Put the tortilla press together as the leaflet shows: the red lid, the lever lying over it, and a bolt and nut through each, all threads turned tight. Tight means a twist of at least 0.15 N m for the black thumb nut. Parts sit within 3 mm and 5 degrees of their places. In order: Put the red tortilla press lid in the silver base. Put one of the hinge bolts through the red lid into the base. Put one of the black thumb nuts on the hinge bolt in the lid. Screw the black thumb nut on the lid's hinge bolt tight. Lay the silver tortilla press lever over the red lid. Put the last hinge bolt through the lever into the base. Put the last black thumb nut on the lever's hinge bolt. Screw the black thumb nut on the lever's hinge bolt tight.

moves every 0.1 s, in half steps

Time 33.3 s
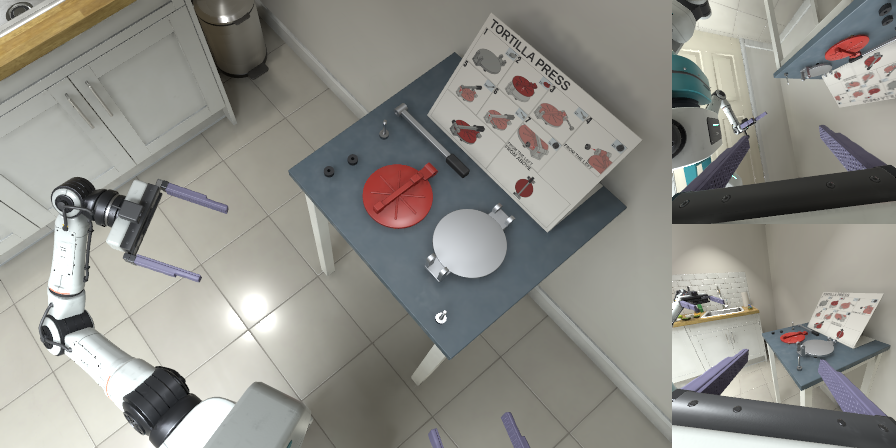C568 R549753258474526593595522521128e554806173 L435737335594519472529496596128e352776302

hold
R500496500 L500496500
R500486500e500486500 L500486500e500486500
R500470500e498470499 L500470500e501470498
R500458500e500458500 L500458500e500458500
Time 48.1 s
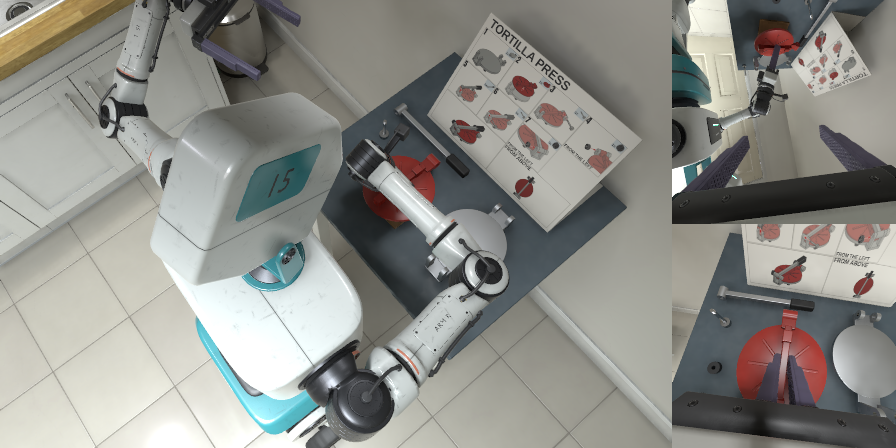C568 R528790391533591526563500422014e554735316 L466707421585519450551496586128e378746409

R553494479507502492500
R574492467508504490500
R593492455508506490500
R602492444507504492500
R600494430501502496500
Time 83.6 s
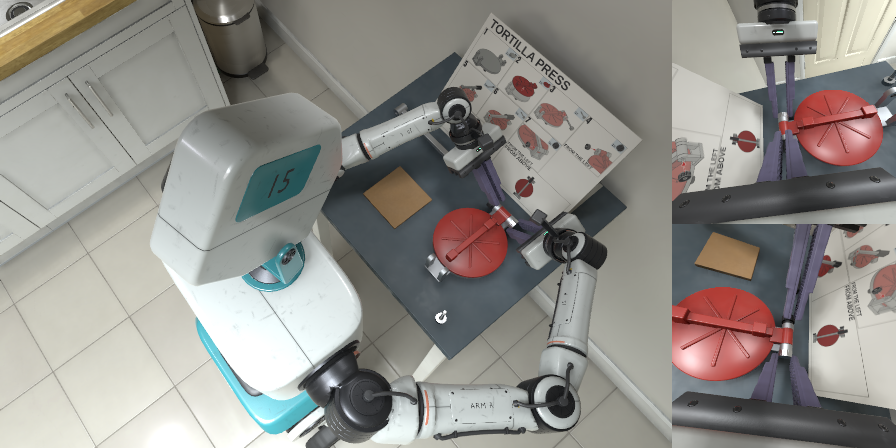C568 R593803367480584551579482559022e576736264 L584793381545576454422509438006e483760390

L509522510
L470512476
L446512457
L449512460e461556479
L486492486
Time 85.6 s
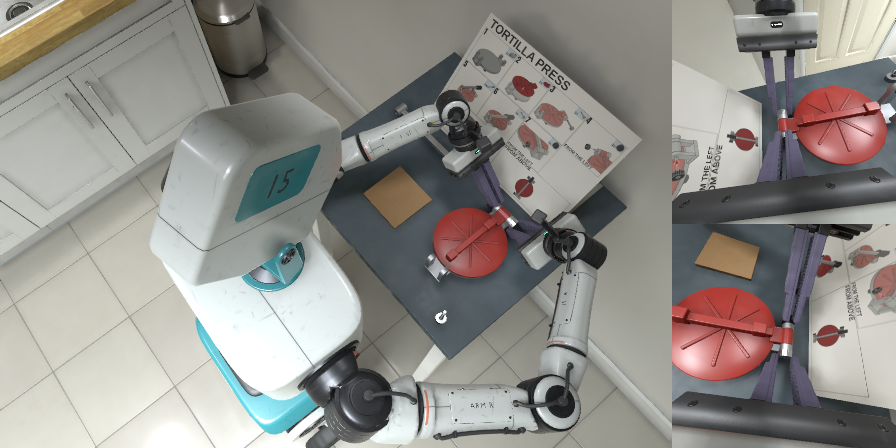C568 R593803367480584551579482559022e576736264 L581795379546576454423510437007e480765389

L485492488
L525472520
L549486539
L546520538
L507524509
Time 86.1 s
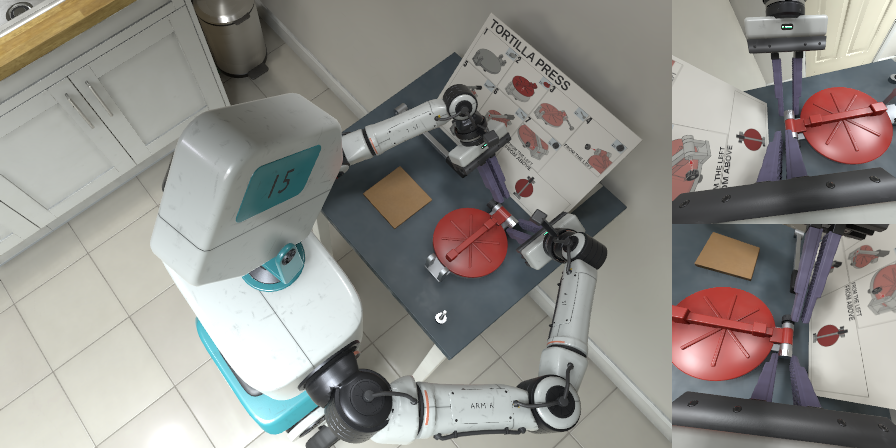C568 R593803367480584551579482559022e576736264 L586794383545576453422508438006e486757391

L468514476
L447512459e454566479
L451512461
L485492488
L525472520
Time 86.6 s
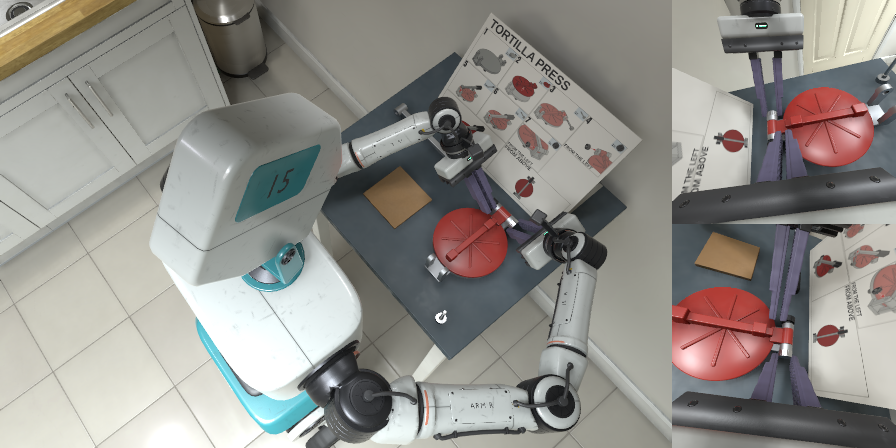C568 R593803367480584551579482559022e576736264 L578795377546576454423509437006e479767388

L548486539
L546516538
L507522509
L468512476
L449510460
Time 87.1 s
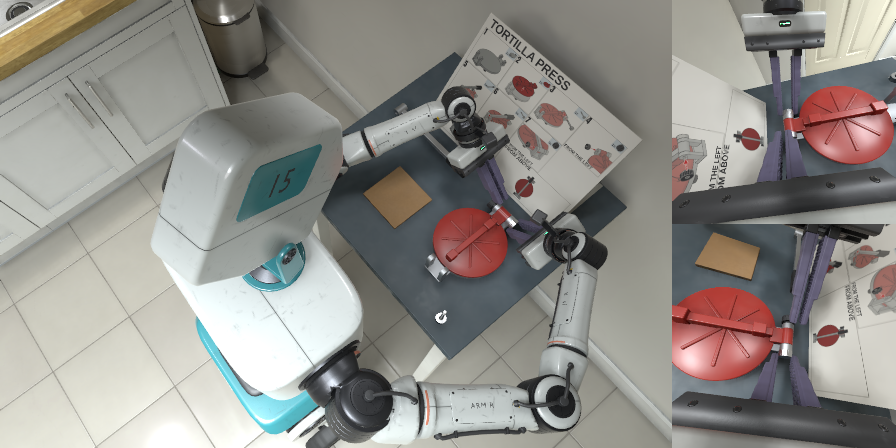C568 R593803367480584551579482559022e576736264 L583795381546576454422509438006e483761390

L450510462
L486490491e496510492
L526472522
L549488539
L546516538
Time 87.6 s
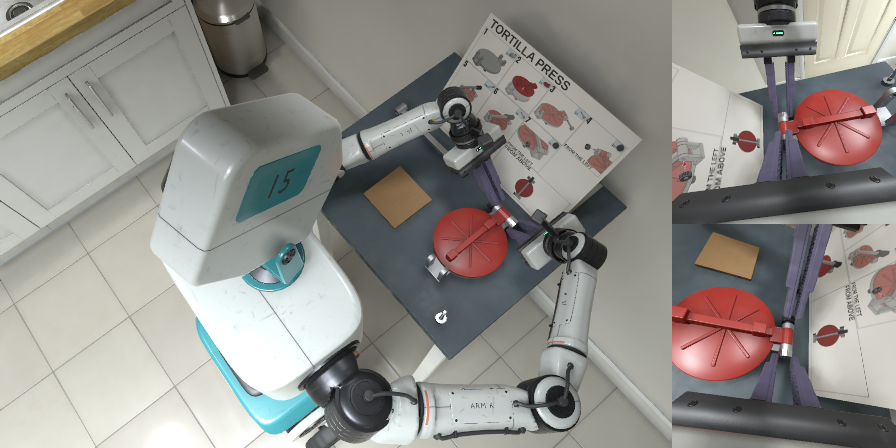C568 R593803367480584551579482559022e576736264 L584793381545576454422509438006e484760390

L509520510
L470512476
L449510460
L451508461
L487490489
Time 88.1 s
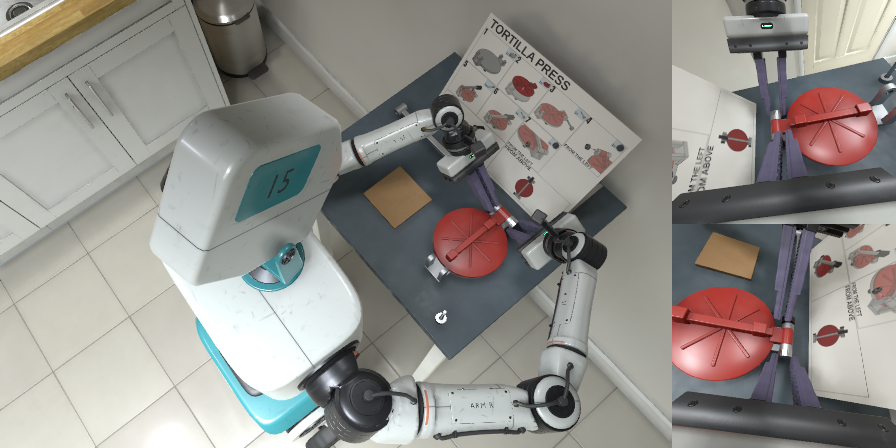C568 R593803367480584551579482559022e576736264 L578796377546576454423509437006e478767388

L527472520
L546476536
L544496536
L526504522
L507502509
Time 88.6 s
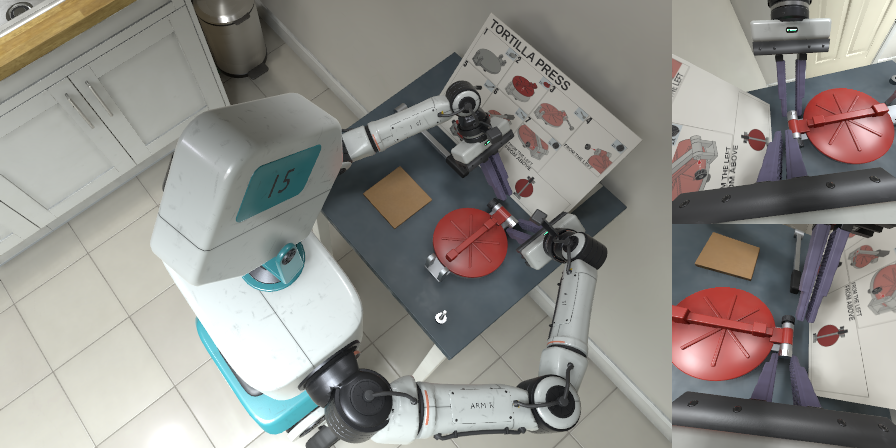C568 R593803367480584551579482559022e576736264 L587792383545576453422508438006e486756391

hold
hold
hold
L503514503
L503524503
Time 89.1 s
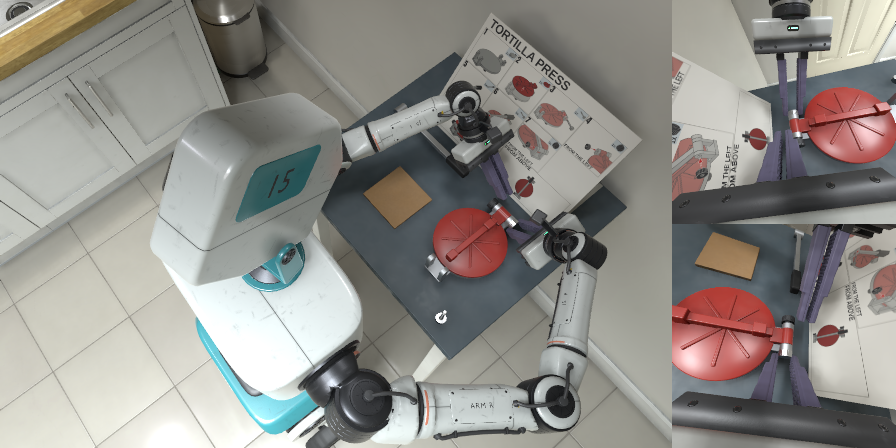C568 R593803367480584551579482559022e576736264 L587793384546576454422509438006e486756391

L482520485
L459510466e466558481
L446510457
L451512461
L483494487
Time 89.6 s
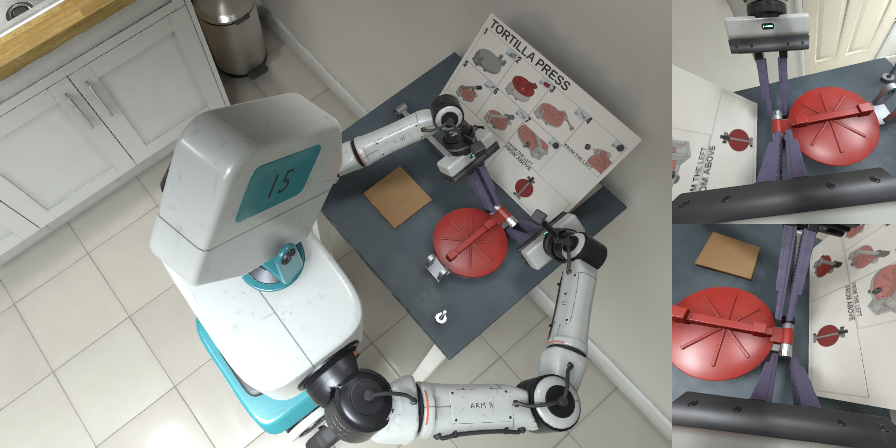C568 R593803367480584551578482559022e576736264 L580795378547576455423510437007e478768388

L524474517
L549484539
L546514538
L507520509
L468510476
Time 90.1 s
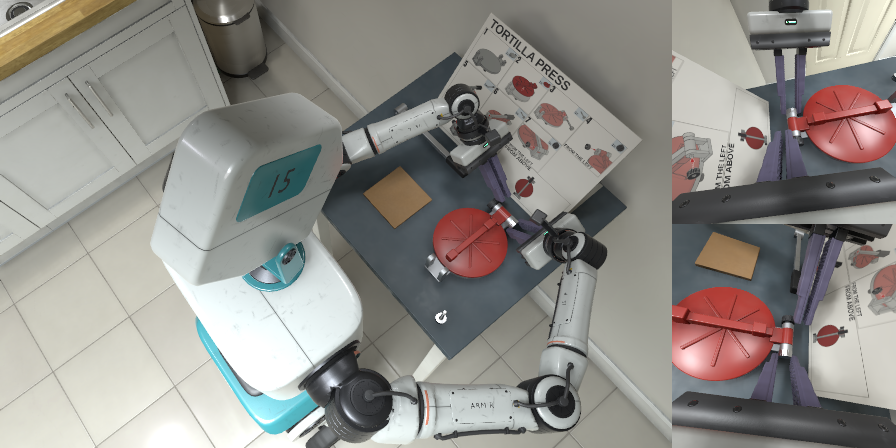C568 R593803367480584551579482559022e576736264 L586795383545576454422508438006e485758390

L449508460
L451510461
L487490489
L527474520e532462505
L549488539e548440509
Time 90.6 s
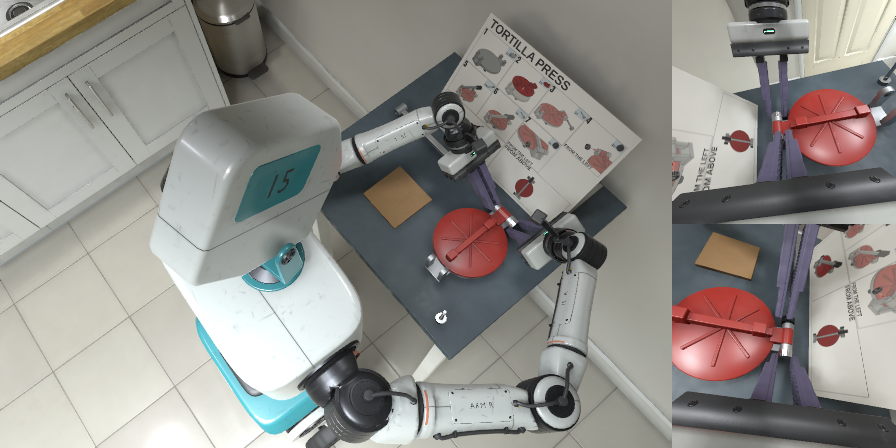C568 R593803367480584551579482559022e576736264 L579794378546576454423509437006e481764389

L546516536
L507520509
L468510476
L449508460
L451510461
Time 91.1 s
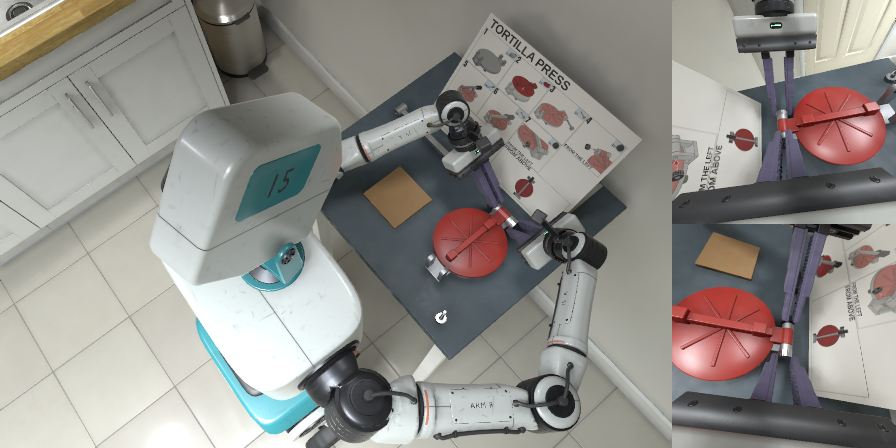C568 R593803367480584551578482559022e576736264 L581795378546576454423510437007e480765389

L487490489
L526472522
L549486539
L546516538
L507522509
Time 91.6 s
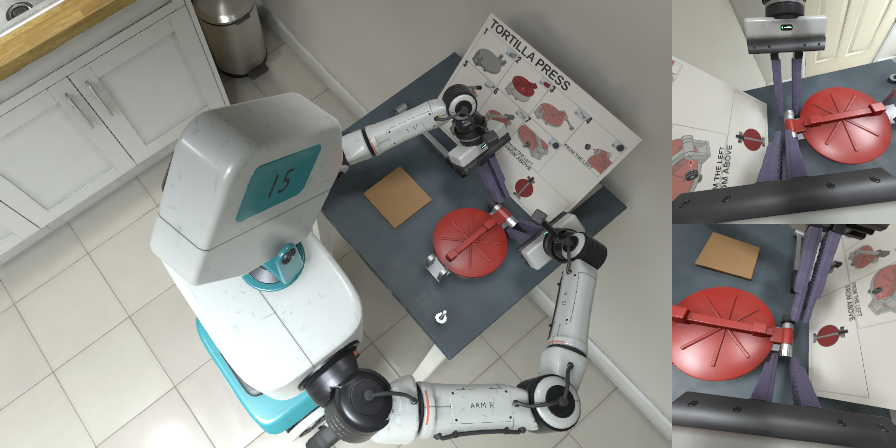C568 R593803367480584551579482559022e576736264 L586794383545576453422508438006e485757391

L468512476
L449508460e457566478
L451510461
L487492489
L527472520
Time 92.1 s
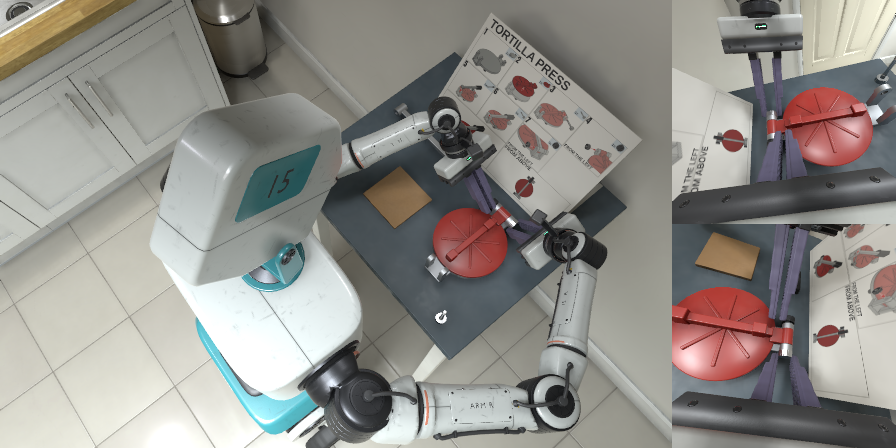C568 R593803367480584551579482559022e576736264 L578795377546576454423509437006e479767388

L546476536
L544496536
L525502524
hold
hold
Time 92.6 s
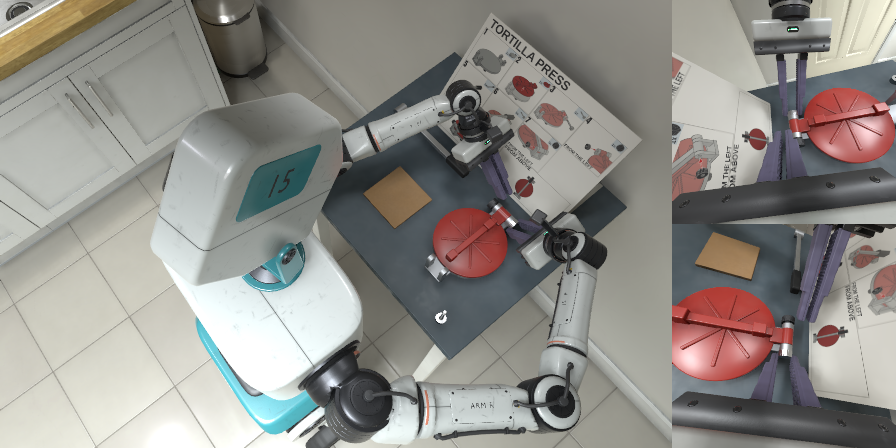C568 R593803367480584551579482559022e576736264 L587792383545576454422508438006e486756391

L500502500
hold
hold
L498500499497500503524
L494502500493500508500
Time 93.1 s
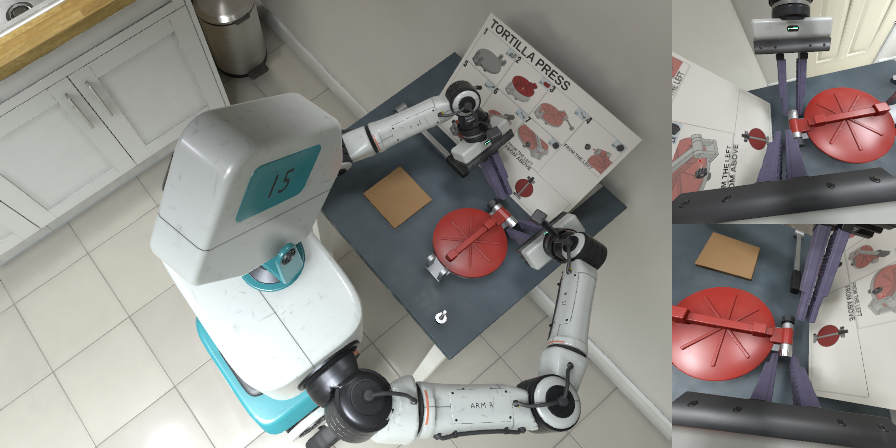C568 R593803367480584551579482559022e576736264 L586793383545576453422507438006e486756391

L488502498488500515500
L484504498484500520500
L482506498484500520500
L480512497484500520500
L484520496488500515500
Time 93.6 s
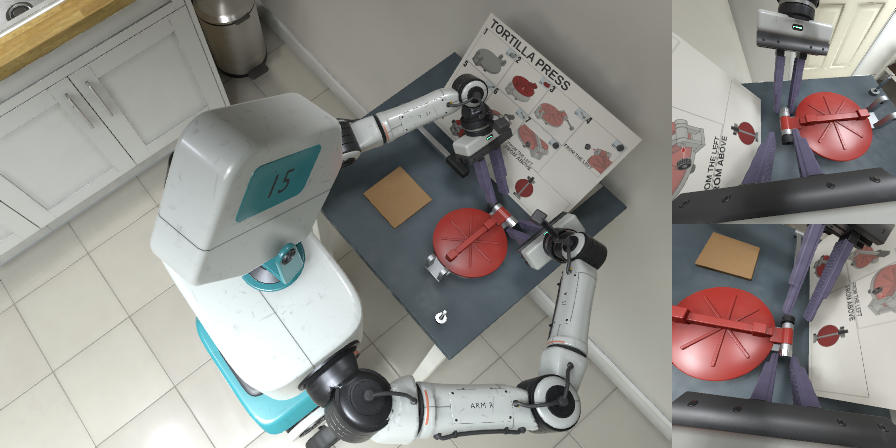C568 R593803367480584551579482559022e576736264 L582794383532576443423486438030e491746392

L487528495493500508500
L491534495
L495532496
L497522497
L498514499
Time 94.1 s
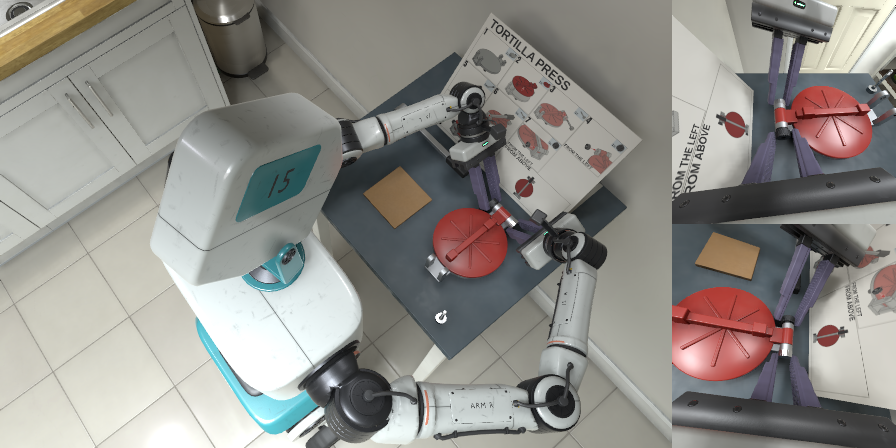C568 R593803367480584551579482559022e576736264 L580802381529575440423481439030e491746392

hold
L500500500
hold
L500500500499500502469
hold
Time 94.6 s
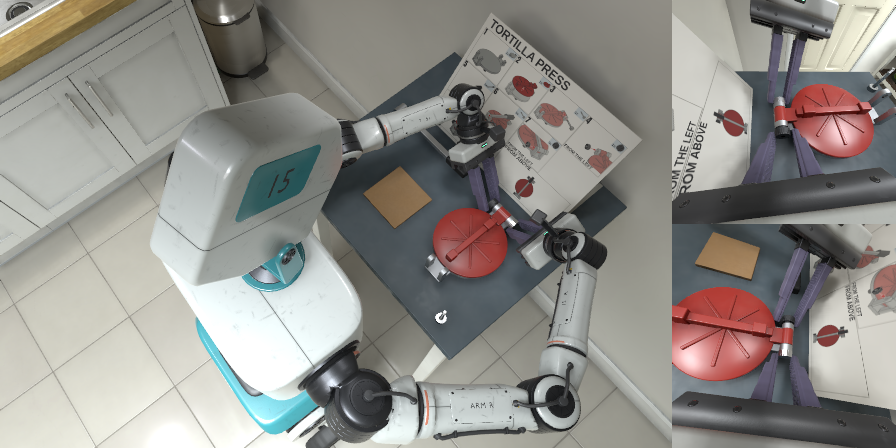C568 R593803367480584551579482559022e576736264 L580803382529575440423481439030e492746392

hold
hold
hold
hold
L499500502504500495500
L499500502511500487500
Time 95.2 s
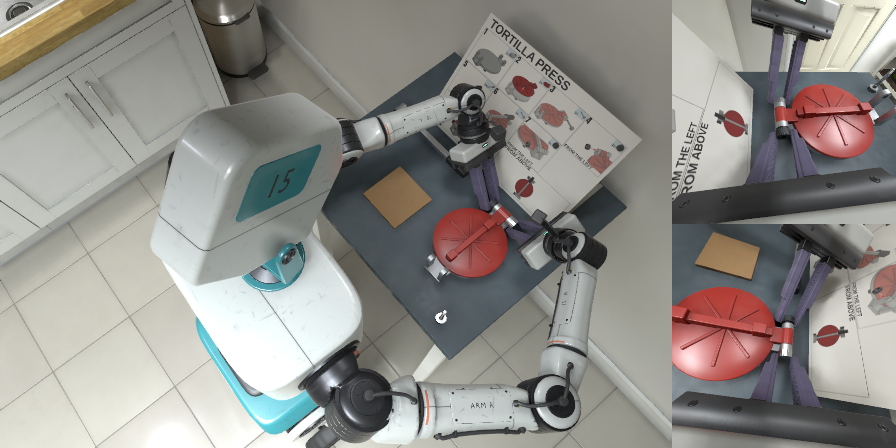C568 R593803367480584551578482559022e576736264 L580803382530575441423482438024e491747392

L501500503518500481500
L501500503522500476500e454576485
L501500503523500472500
L501500503524500470500
L501500503524500470500
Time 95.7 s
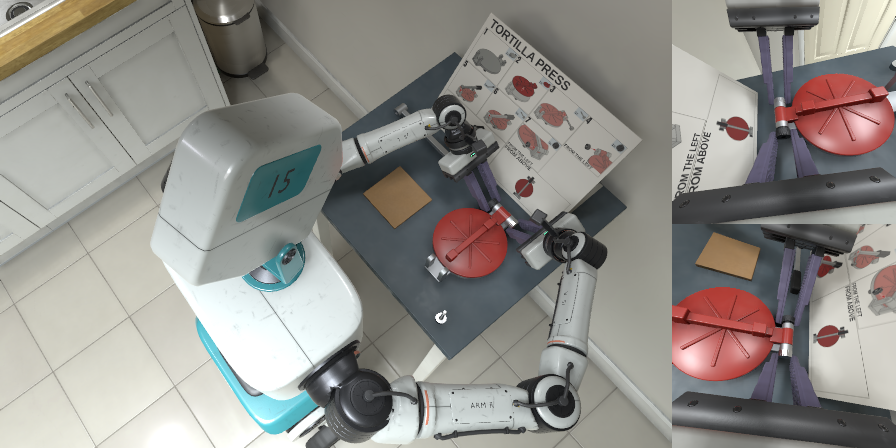C568 R593803367480584551578482560022e576736264 L581803382545577454423508437024e479766389

L501500503524502468500
L501498503523502472500
L502498501519502477500
L500498500513502483500
hold
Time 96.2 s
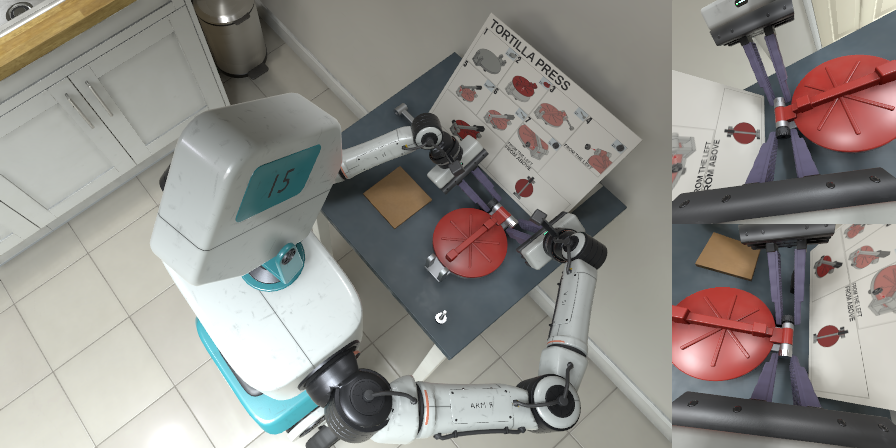C568 R593803367480584551578482560022e576736264 L581802383564570469429539442024e468776386

hold
hold
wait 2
L500500500507500492500
L500500500512500485500
L500500500514500484500
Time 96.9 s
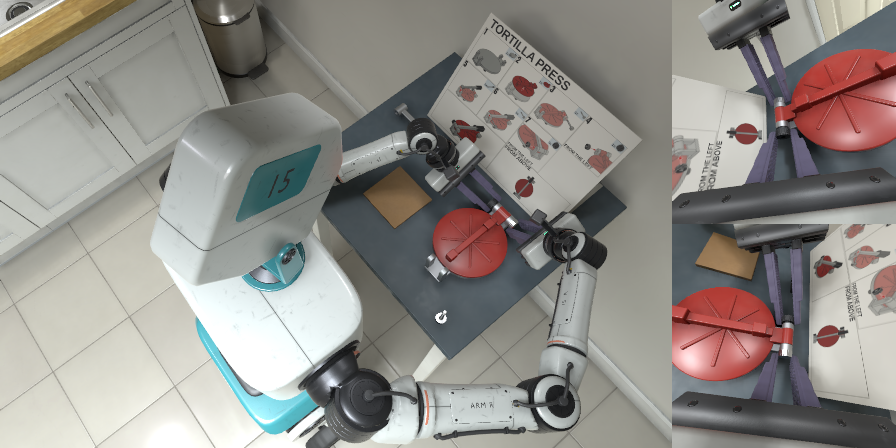C568 R593803367480584551578482560022e576736264 L581802383568568472431546444024e465779385

L500498500514502486500
L500498500510502489500
hold
hold
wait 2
R500498500500500500510 L498500499501500498510
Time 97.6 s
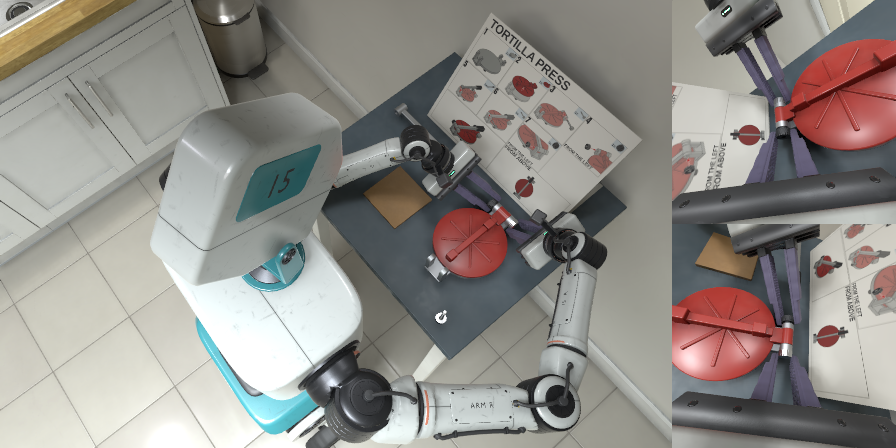C568 R593803367480584551578482560022e576736264 L582802383572565476434554447024e462781384

R500498500500500500505 L498500499501500498505
hold
hold
hold
R500500500
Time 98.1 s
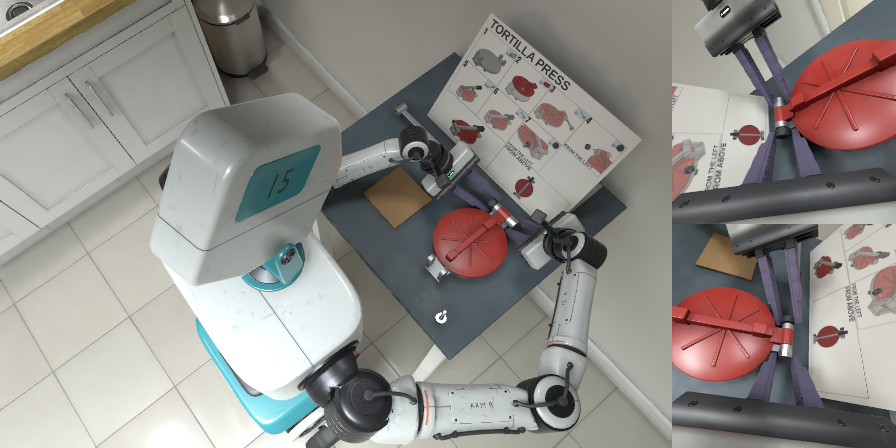C568 R593802367480584551578482560027e576736264 L581802383573564476435555447029e462781384

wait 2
R501496496 L497496501
R502492494 L492492504
R505480487 L480482508502502501500
R504470478499498502500 L472474511504502500500
R495464462501490503500 L469470514512506496500
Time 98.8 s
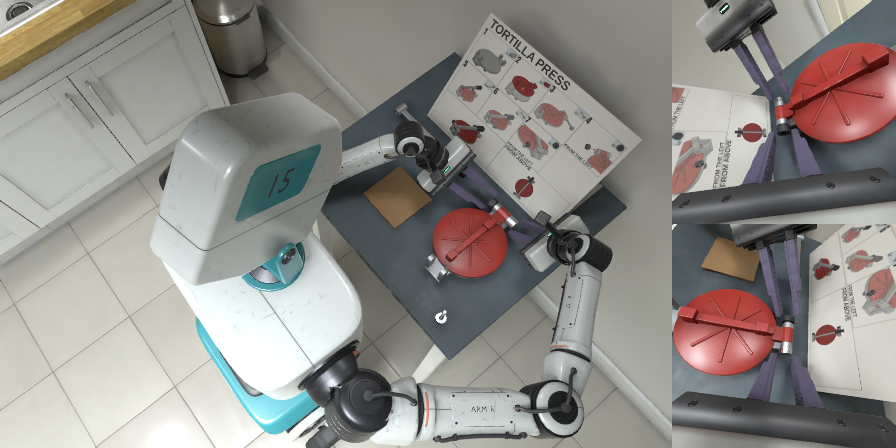C568 R594798364480584551578482560027e577734262 L578798384573564477435556449029e459782386

R481466446502482505521 L472472513522512493500
R467476428505474508500 L482480515531518490500
R450490416508468514500 L492486516541520487503
R438504407509464521500e487508436 L496492518547524488500
R433512403512464526500e485514443 L498494518549524488500
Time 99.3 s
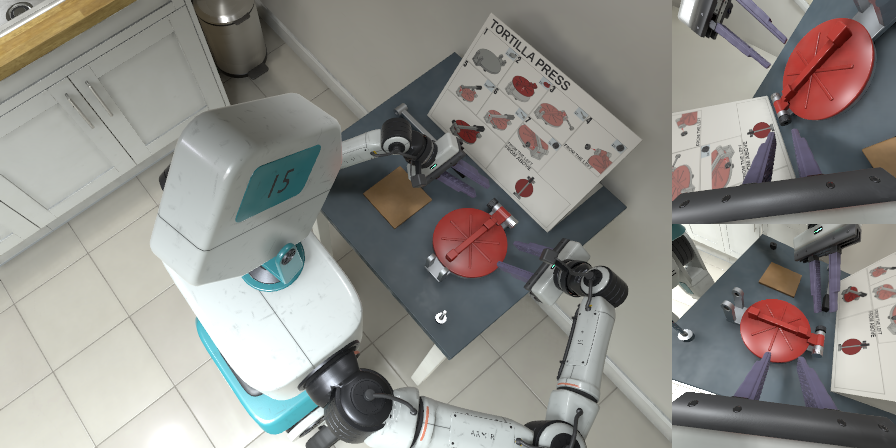C568 R583794344460578549563485576048e575734246 L573793388576563485435574481029e453781392

R430516402512468532500e483518449 L497496520548524490500
R430518402510472538500 L495498519548526492500
R432520407509476544500 L494498523548528492500
R433520416509480546500 L491498524549528495500
R442516432506484541500 L491498524548528496500
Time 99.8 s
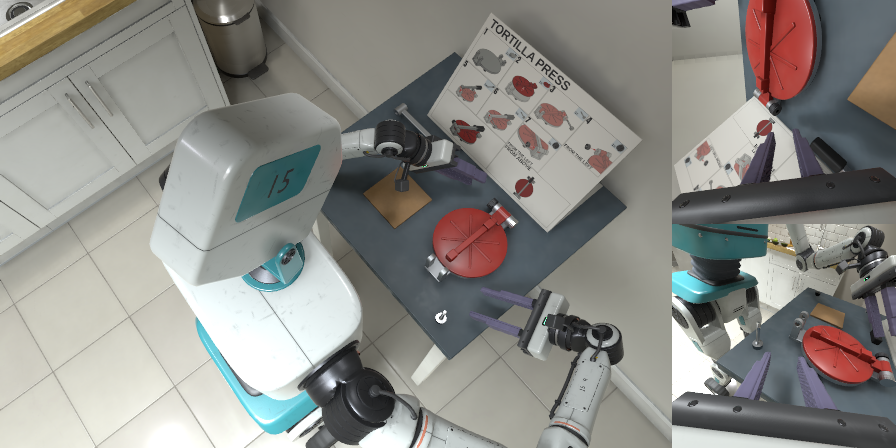C568 R564798319426552542546495588048e570740235 L572793395579561495443576532032e448778401

R454512447507488534500 L490498526548530498500
R466510466504490525500 L487500529546530502500
R477506481503494516500 L485498531545532504500
L482500532545534506500
R497500497499498502500 L479500533542534507500
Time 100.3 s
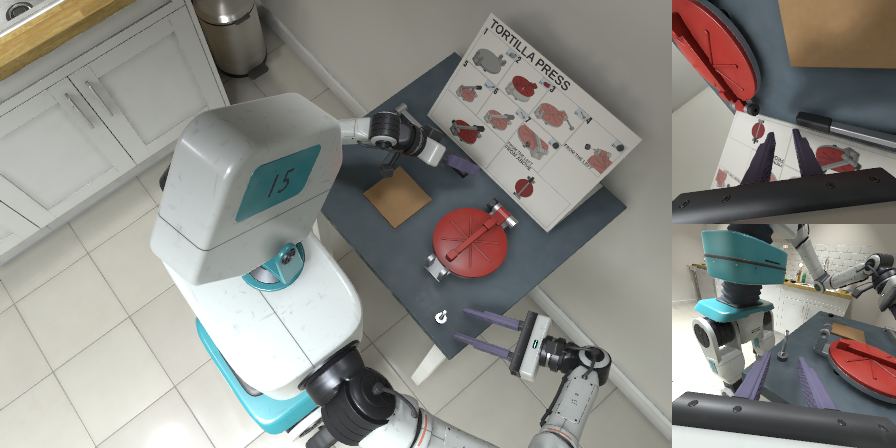C568 R556800311414534538541499591048e568745235 L568792402577564499459551576032e444770411

R500500500 L479500535540536508500
L478500537538538512500
L474500537536540513500
L470500540533544514500
L469502544530546517500
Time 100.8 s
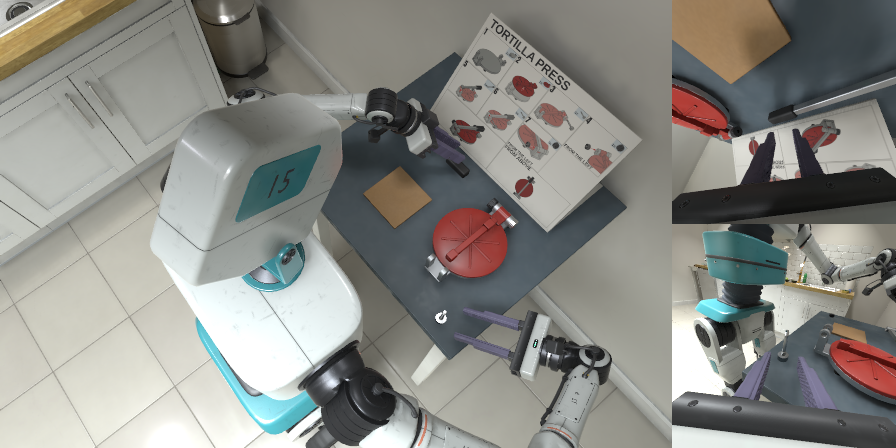C568 R556800311414534538540500592048e568745235 L562792411571571497485520597032e441759422

L467502543525546518500
L465502543521548518500
L463502544518550520500
L461502541515552518500
L462504539510554519500
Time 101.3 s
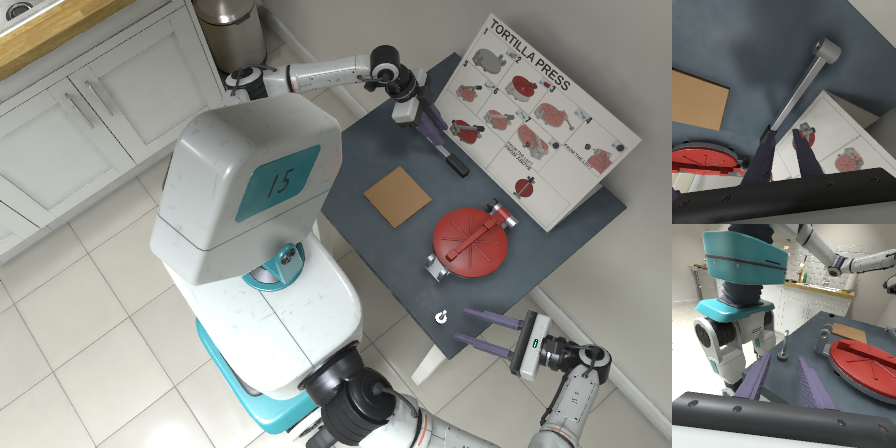C568 R556800311414534538540500592048e568745235 L553793424554583485528500596032e443748427

L465504538509554516500
L465502536506554513500
L470504529505548510500
L479504522505540508500
L486504514505530504500
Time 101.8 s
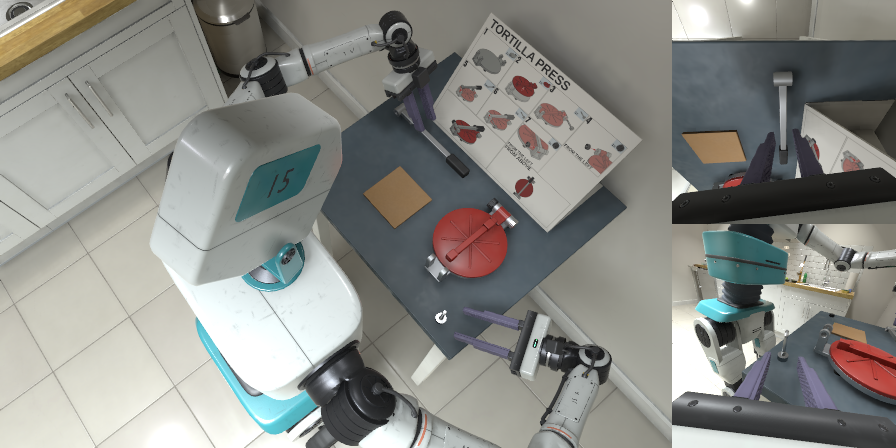C568 R556800311414535538540500592048e568745235 L543794433530590468571500570032e453741427

L493502508504518501500
L497502503502508501500
hold
hold
hold
hold
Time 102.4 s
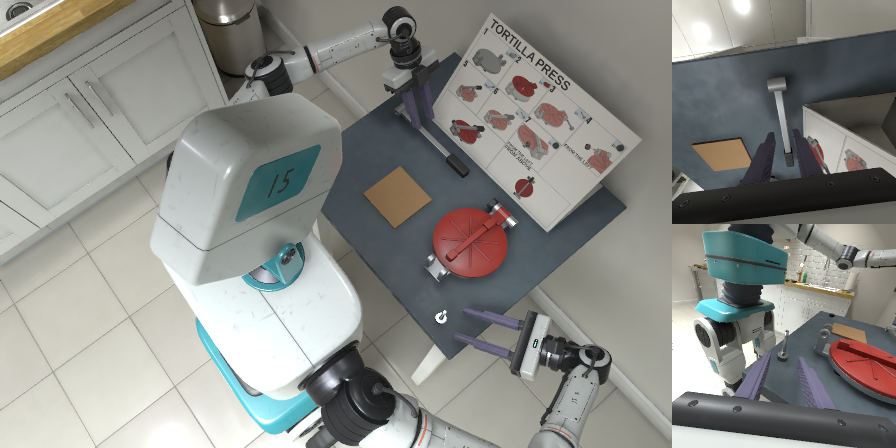C568 R556800311414534538540500592048e568745235 L543794434527590467577500564032e455739427

R492504504 L501508498
R483508506 L504518495
R470512512 L510532491500502500500
R460514515 L513540488
R460514515 L512540485
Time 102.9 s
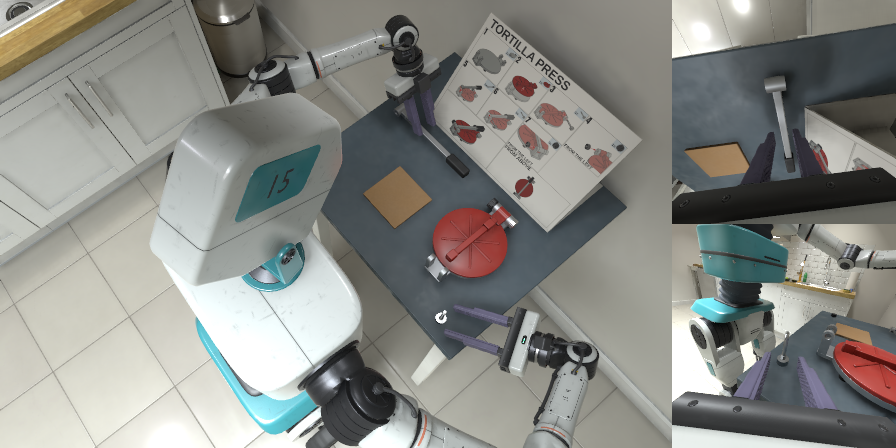C568 R551802313414534538540500592048e567746234 L544799433527590467578500563032e457742426

R468512512 L510532489
R480510508 L507522492
R490506505 L503512497
L501504498
hold
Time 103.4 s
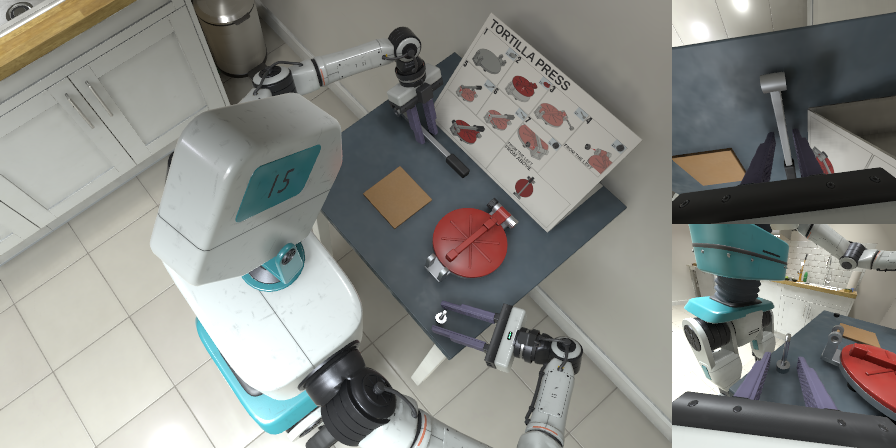C568 R545805316414534538540500592048e566748234 L546806431527590467578500563032e458744424

hold
R500500500500500500460 L500500500500500500468
R500500500500500500460
R500500500500500500460
R500500500500500500460
R500500500500500500477
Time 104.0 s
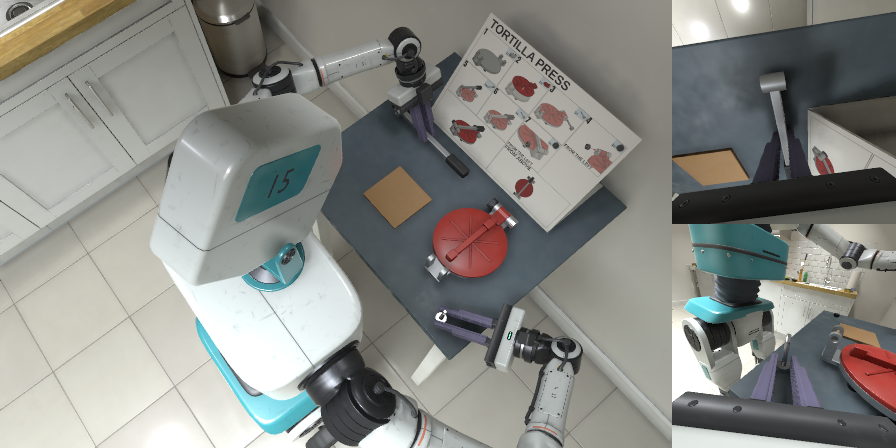C568 R545805316414534538540500592022e566748234 L546806431527591467578500563013e458744424

hold
R500498500 L500498500
R500492500 L500492500
R500482500 L500482500
R500470500 L500468500
R500460500 L500458500
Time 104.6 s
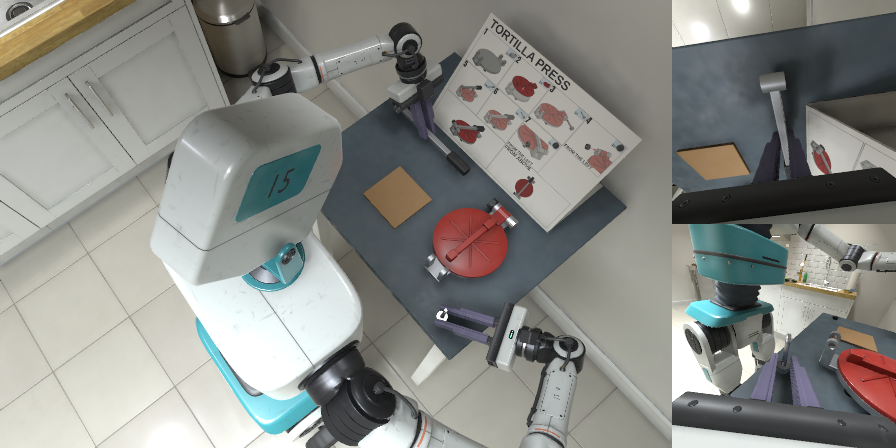C568 R545800316414535538540500592022e567746233 L546801431527591467578500563013e458743425

R500460500e504478489 L500458500
R500466500e505482493 L500466500
R500478500e502488494 L502478501
R500488500 L500488500
R500494500 L500494500
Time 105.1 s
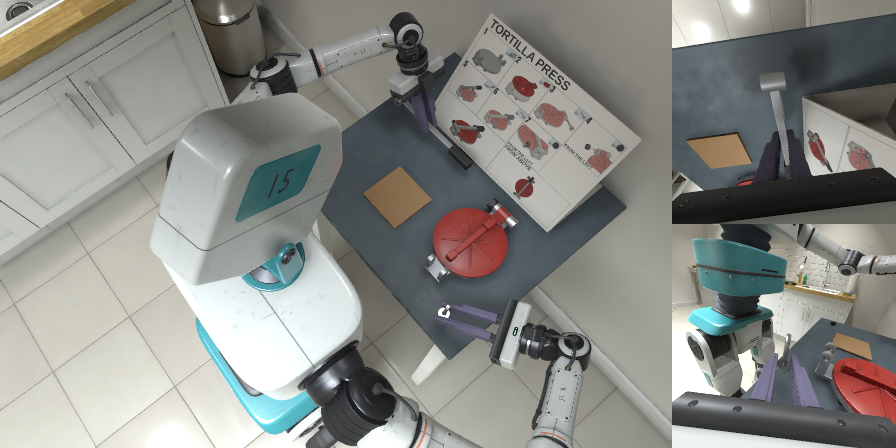C568 R545794316414535538540500592022e567742231 L546795431527591467578500563013e458740426

hold
hold
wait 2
L502494494499496502500
L503490486498488506500
L508484473496478511500
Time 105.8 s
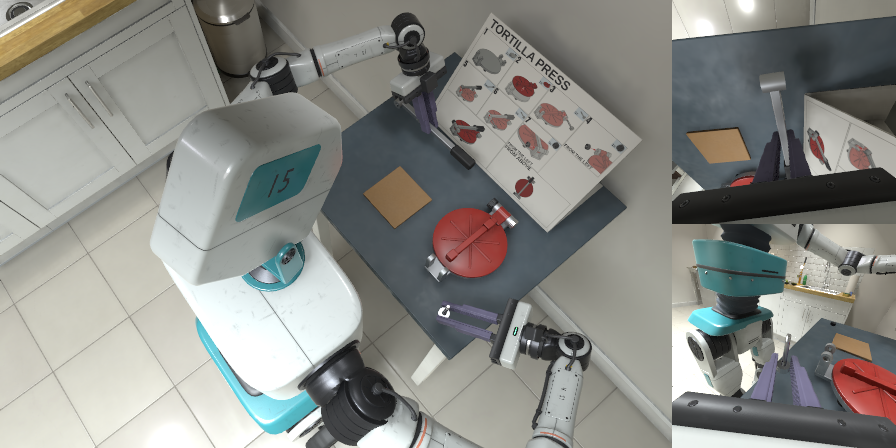C568 R545793316414534538540500592022e567742231 L546793429526591468573503568013e458739426

L511478459493470514500
L514474443491464520500
L517474432487458523500e531502486
L521476425487454525500e537502482
L521480420488454526500
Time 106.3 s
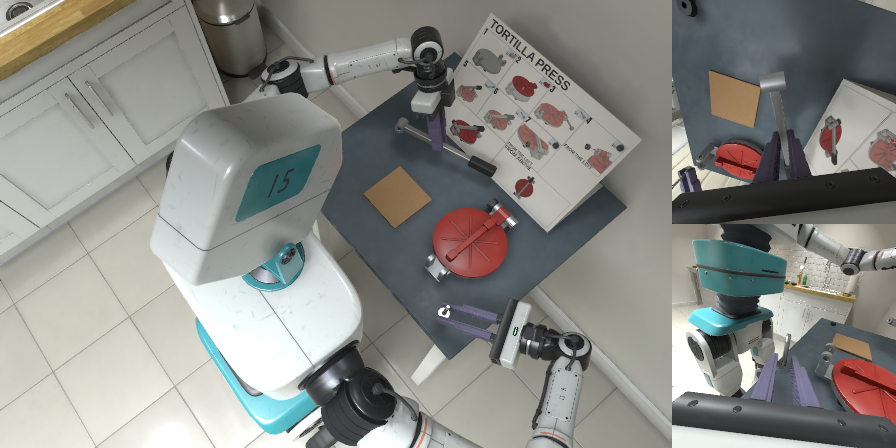C568 R545793316414534538540500592022e567742231 L551787411519593468540522589013e464739423

L522480417492454523500
L524482413494452521500
L525486409497450520500
L526488407502450518500
L526490407508450512500
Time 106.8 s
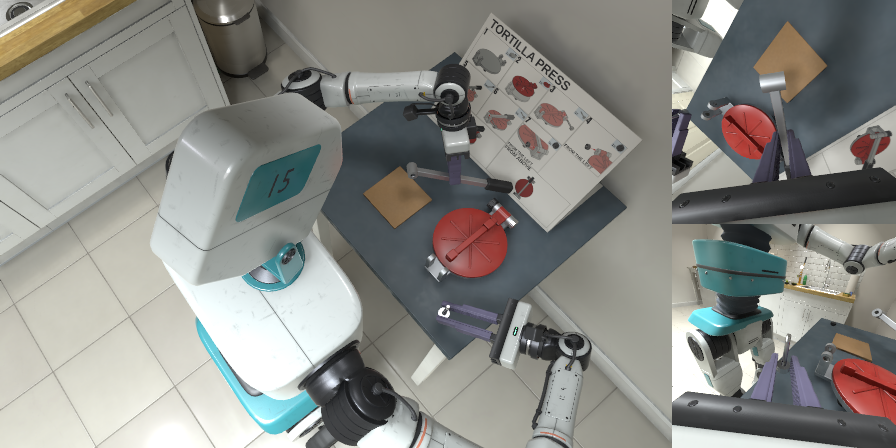C568 R545793316414534537540500592022e567742231 L557783387514596476492526596013e475738417

L526492407513450505500
L524498411518452498500
L524502417522454493500
L522506429528458487500e547504449
L518508439532464484500
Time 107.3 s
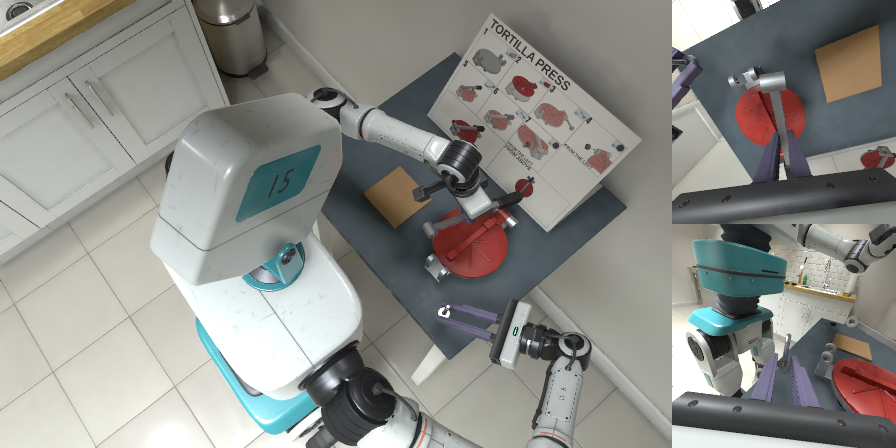C568 R545793316414534537540500592022e567742231 L563783367524597502455509589013e486738405

L514506450528470483500
L511504464521474482500
L506504477515480488500
L502504488509488493500e516490480
L501500496
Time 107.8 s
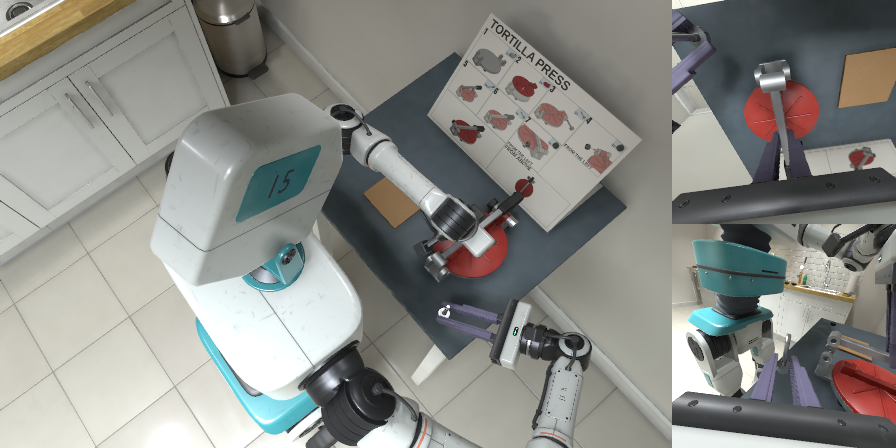C568 R545793316414534538540500592022e567742230 L565785358533591526438500578013e493737395

hold
L500500500500500500500
hold
hold
hold
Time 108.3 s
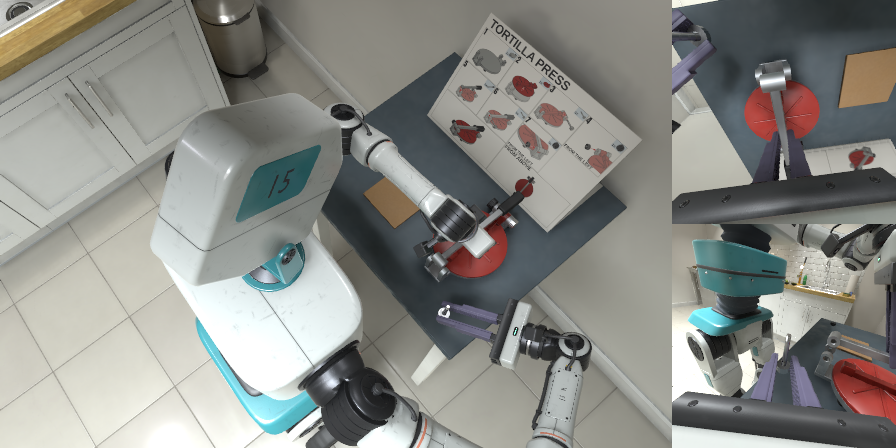C568 R545793316414534538540500592022e567742230 L565785358533591526437500578013e494737395

L500500500496498494500
L500504500487498489500
L500506500481500482500
L498506499478500479500
L498506499482500485500
